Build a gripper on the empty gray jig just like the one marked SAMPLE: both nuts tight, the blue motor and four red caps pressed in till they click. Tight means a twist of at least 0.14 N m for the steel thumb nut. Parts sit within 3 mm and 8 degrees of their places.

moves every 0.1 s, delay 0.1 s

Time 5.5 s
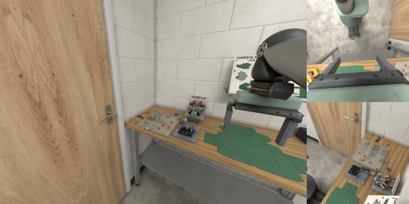C519 R569549311500600500415500553110e544530234 E531519

hold
R500498500
R500494500e500494500
R500489500e500487499
R500484500e500482499
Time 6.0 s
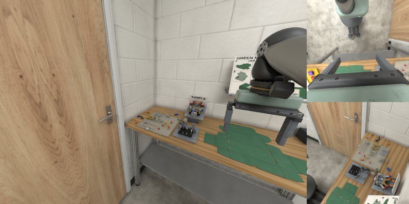C519 R569549311500600500415500553110e544530234 E531519

R500479500e500480501
R500474500e501480503
R500475500e501480503
R500479500e500480501
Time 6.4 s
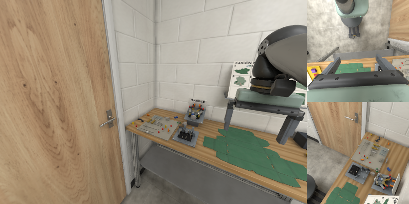C519 R569547311500600500415500553110e544531235 E531519

R500480500e500480500
R500481500e500480499
R500481500e500480499
R500480500e500480500
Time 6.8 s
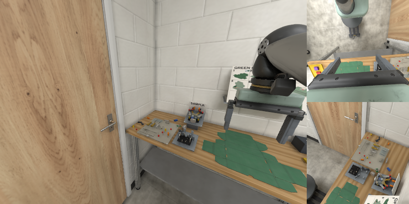C519 R569547311500600500415500553110e544531235 E531519

R500480500e500480500
R500480500e500480500
R500480500e500480500
R500480500e500480500
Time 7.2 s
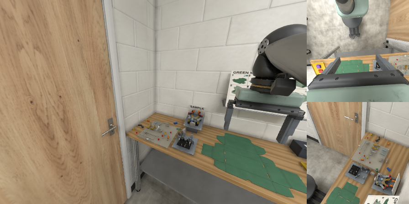C519 R569547311500600500415500553110e544531235 E531519

R500481500e500480499
R500481500e500480500
R500481500e500480500
R500480500e500480500
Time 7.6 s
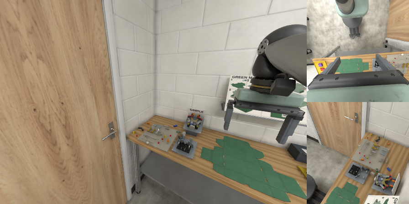C519 R569547311500600500415500553110e544531235 E531519

R500480500e500480500
R500484500e499480498
R500489500e498482497
R500494500e499490498
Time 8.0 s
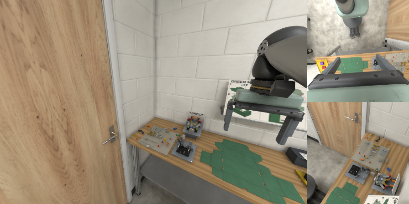C519 R569549311500600500415500553110e544530235 E531519

hold
hold
hold
hold
B500500501
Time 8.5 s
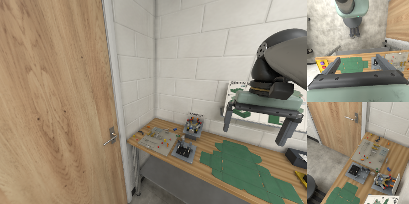C519 R569549311500600500415500553110e544530234 E531519

B503500507
B507500517
B512500528
B516500538
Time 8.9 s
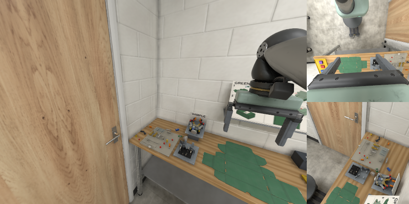C519 R569549312500600500415500553110e544530235 E531519

B520499548
B523498556
B526497563
B529495568
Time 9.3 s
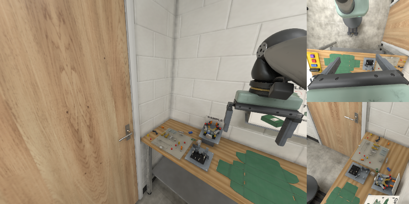C519 R569549312500600500415500553110e544530235 E531519

B531493573
B532491577
B532489579
B532487578
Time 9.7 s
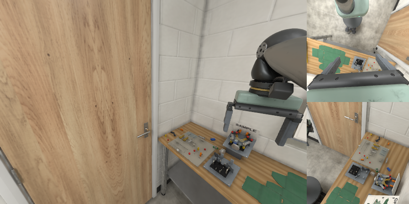C519 R569549311500600500415500553110e544530235 E531519

B531486576
B528485574
B525484570
B522484564
